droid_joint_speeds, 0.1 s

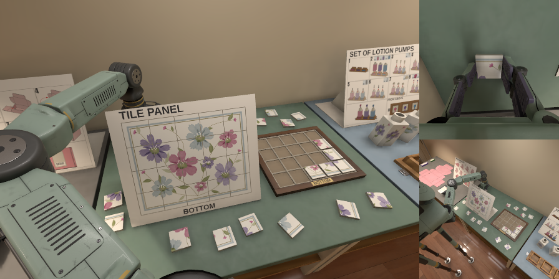R joints -47 104 97 76 75 87 67, 822 94 23, -1 0 -100, -100 8 1, 47. Torso joints 598. Base. Camera 237 -19 513, 72 -17 -68, -23 -97 0

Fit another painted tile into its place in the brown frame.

[-0.10, 0.13, -0.09, 0.07, -0.09, 0.05, -0.26, 0.64, 0.000, 0.000, 0.000, 0.00]
